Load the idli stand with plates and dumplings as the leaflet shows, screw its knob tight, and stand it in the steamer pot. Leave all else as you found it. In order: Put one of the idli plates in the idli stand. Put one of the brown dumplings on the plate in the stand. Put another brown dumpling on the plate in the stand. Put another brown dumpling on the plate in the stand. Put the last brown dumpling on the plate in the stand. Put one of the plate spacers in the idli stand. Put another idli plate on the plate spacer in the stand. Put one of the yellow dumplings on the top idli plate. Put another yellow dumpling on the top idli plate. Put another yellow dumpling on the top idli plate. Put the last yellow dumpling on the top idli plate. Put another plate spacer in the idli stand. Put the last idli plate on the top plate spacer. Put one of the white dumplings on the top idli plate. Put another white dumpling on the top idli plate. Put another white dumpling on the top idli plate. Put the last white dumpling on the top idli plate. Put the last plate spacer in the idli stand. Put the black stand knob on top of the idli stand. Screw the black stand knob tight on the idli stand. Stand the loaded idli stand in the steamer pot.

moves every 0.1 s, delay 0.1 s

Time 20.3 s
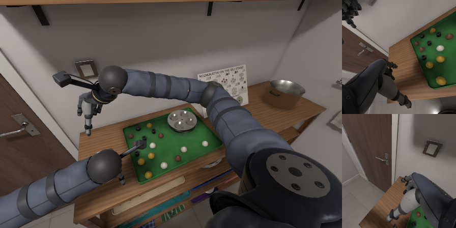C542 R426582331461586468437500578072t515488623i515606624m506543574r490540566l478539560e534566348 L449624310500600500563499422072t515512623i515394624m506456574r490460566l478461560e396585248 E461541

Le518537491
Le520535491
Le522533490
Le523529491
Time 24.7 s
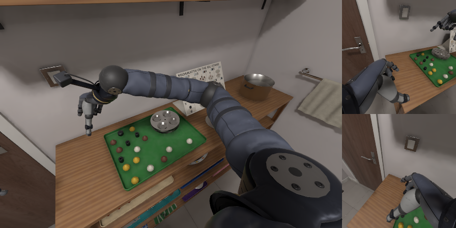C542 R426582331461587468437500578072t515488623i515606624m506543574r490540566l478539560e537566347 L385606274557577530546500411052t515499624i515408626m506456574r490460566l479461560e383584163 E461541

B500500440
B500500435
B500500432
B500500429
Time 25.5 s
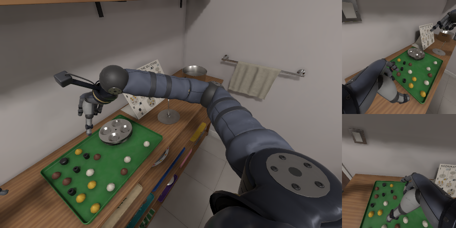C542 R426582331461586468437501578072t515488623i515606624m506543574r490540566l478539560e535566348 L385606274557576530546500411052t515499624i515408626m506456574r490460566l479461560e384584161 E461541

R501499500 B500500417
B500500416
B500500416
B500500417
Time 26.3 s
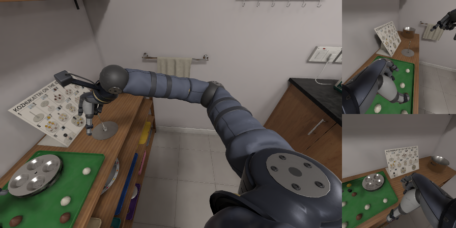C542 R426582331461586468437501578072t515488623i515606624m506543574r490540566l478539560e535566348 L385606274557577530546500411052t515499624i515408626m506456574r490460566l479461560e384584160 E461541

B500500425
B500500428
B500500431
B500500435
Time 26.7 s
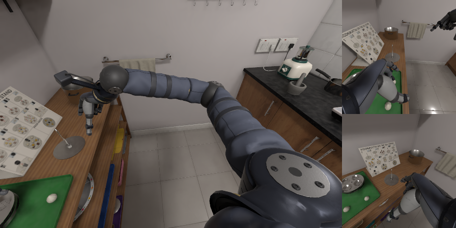C542 R426582331461586468437500578072t515488623i515606624m506543574r490540566l478539560e538566347 L385606274557577530546500411052t515499624i515408626m506456574r490460566l479461560e383584164 E461541

B500500440
B500500445
R499500499501500500500 B500500449
B500500454
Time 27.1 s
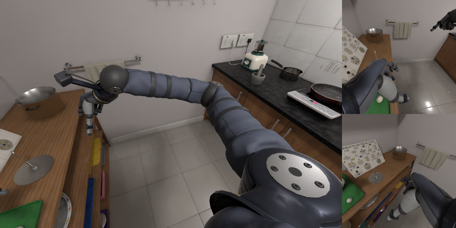C542 R426582331461586468437500578072t515488623i515606624m506543574r490540566l478539560e535566348 L385606274557577530546500411052t515499624i515408626m506456574r490460566l479461560e384584160 E461541

B500500460
B500500465
B500500471
L499500499 B500500478
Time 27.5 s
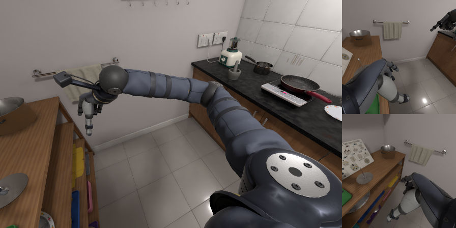C542 R426582331461587469437500578072t515488623i515606624m506543574r490540566l478539560e535566348 L385606274557577530546500411052t515499624i515408626m506456574r490460566l479461560e384584160 E461541

R499500499 B500500484
L499500498e499495498 B500500490
R499500499
B505500499
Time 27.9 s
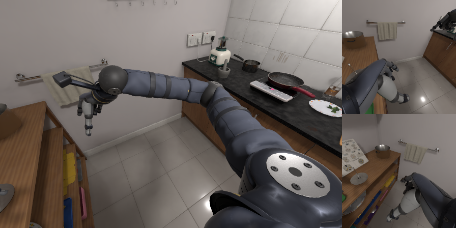C542 R426582331461587469437500578072t515488623i515606624m506543574r490540566l478539560e534566348 L385606273557577529546500411052t515499624i515408626m506456574r490460566l479461560e384583160 E461541

B513500500
B522500501
B530500501
B539500500
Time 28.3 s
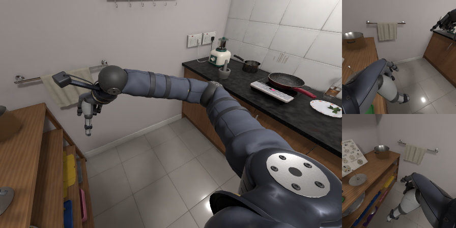C542 R425581331461587469437499578072t515488623i515606624m506543574r490540566l478539560e533566349 L384605274557577530546500411052t515499624i515408626m506456574r490460566l479461560e383583161 E461541

L499501502 B546500500
B552500500
B558500500
B563500500
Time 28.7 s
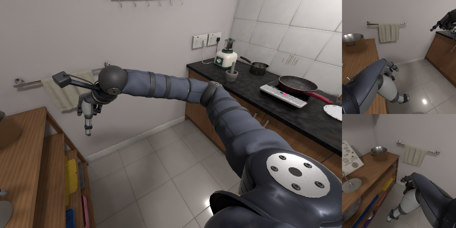C542 R425582331461587469437500578072t515488623i515606624m506543574r490540566l478539560e534566348 L385606274557577530546500411052t515499624i515408626m506456574r490460566l479461560e383583160 E461541

B566500500
B567500500
B568500499
B568500499
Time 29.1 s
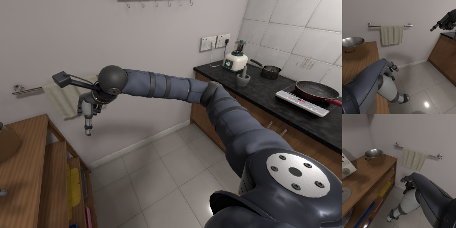C542 R426582331461587469437500578072t515488623i515606624m506543574r490540566l478539560e534566348 L385606273557577530546500411052t515499624i515408626m506456574r490460566l479461560e384583160 E461541

B566500500
B562500500
B558500500
B554500500
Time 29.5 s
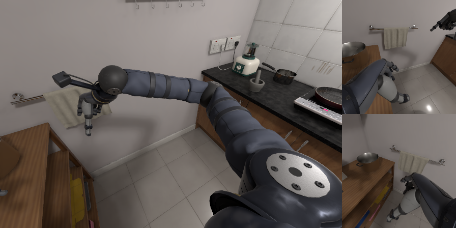C542 R426582331461587469437500578072t515488623i515606624m506543574r490540566l478539560e535566348 L385606273557577530546500411052t515499624i515408626m506456574r490460566l479461560e384583159 E461541

B548500500
B540500500
B532500500
B523500500
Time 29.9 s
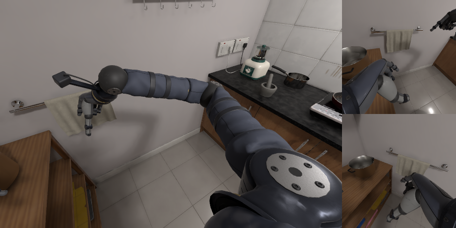C542 R426582331461587469437500578072t515488623i515606624m506543574r490540566l478539560e535566347 L385606273557577529546500411052t515499624i515408626m506456574r490460566l479461560e384583159 E461541

B514500500
hold
B501500503
B500500510
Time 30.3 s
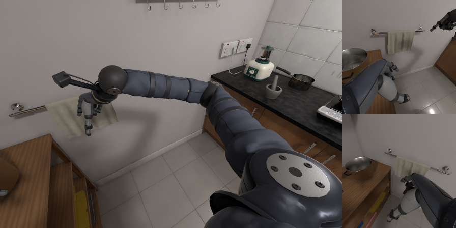C542 R426582331461587469437500578072t515488623i515606624m506543574r490540566l478539560e534566348 L385606273557577529546500411052t515499624i515408626m506456574r490460566l479461560e384583159 E461541

B501500519
B501500527
B502500534
R499500499 L499500498 B502500541
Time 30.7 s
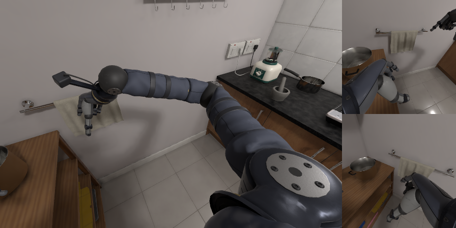C542 R426582331461587469437500578072t515488623i515606624m506543574r490540566l478539560e532566348 L385606273557577530546500411052t515499624i515408626m506456574r490460566l479461560e385583158 E461541

B502500547
R500499498 B503500553
R500499499500499500500 B503500559
R499500500 B503500564
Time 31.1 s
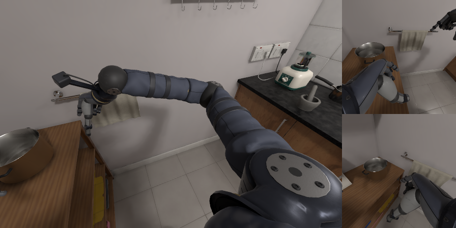C542 R425582331461587469437500578072t515488623i515606624m506543574r490540566l478539560e531566349 L384606273557577530546500411052t515499624i515408626m506456574r490460566l479461560e385583157 E461541

B504500569
B504500573
L500500499 B504500576
R500500499 B504500578
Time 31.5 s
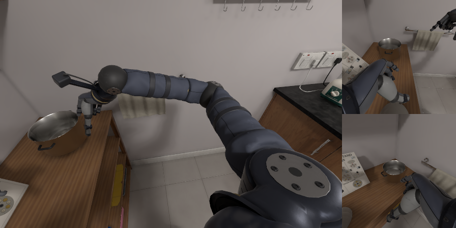C542 R425582331461587468437500577072t515488623i515606624m506543574r490540566l478539560e534566348 L385606273557577530546500411052t515499624i515408626m506456574r490460566l479461560e384583159 E461541

L500499499500499500500 B504500580
B504500581
B504500582
B504500582
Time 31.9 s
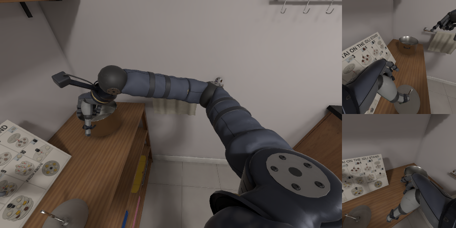C542 R425582331461587468437500577072t515488623i515606624m506543574r490540566l478539560e530566349 L384606273557576530547500412052t515499624i515408626m506456574r490460566l479461560e386582155 E461541

B504500581
B505500579
B505500577
B504500574
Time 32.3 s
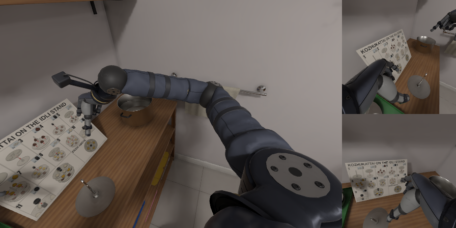C542 R425582331461587468437500577072t515488623i515606624m506543574r490540566l478539560e534566348 L384606273557576530547500412052t515499624i515408626m506456574r490460566l479461560e384583159 E461541

B503500570
B503500565
B503500559
L501500501 B503500554
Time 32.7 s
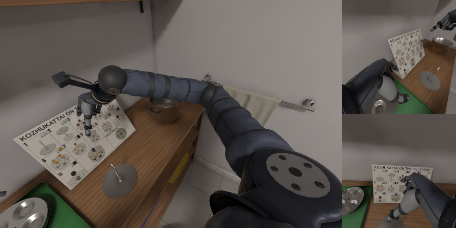C542 R425582331461587468437500577072t515488623i515606624m506543574r490540566l478539560e531566349 L384606273557576530547500412052t515499624i515408626m506456574r490460566l479461560e385582157 E461541

B503500548
R501500501 B503500541
B502500534
B501500527
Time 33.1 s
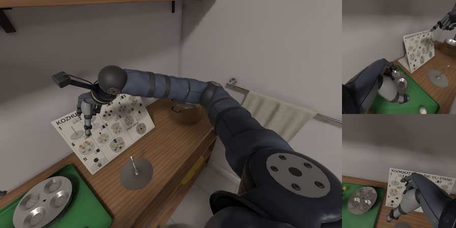C542 R425582331461587468437500577072t515488623i515606624m506543574r490540566l478539560e534566348 L385606273557576530547500412052t515499624i515408626m506456574r490460566l479461560e384583159 E461541

B501500520
L501499501500501500500 B501500512
R502500501500501500500 L501500502
hold
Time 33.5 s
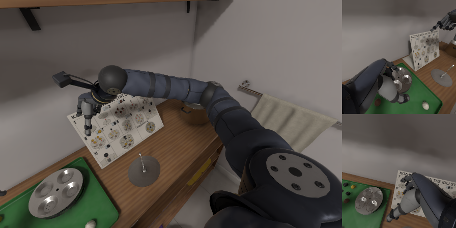C542 R425582331461587469437500577072t515488623i515606624m506543574r490540566l478539560e534566348 L384606273557576530546500411052t515499624i515408626m506456574r490460566l479461560e384583160 E461541

R501500501
hold
hold
hold
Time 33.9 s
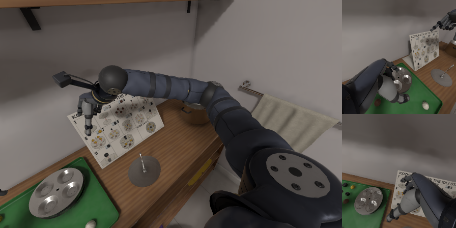C542 R426582331461587469437500578072t515488623i515606624m506543574r490540566l478539560e534566348 L385606274557576530546500411052t515499624i515408626m506456574r490460566l479461560e384583160 E461541

E502501
E519507
E549519
E581531
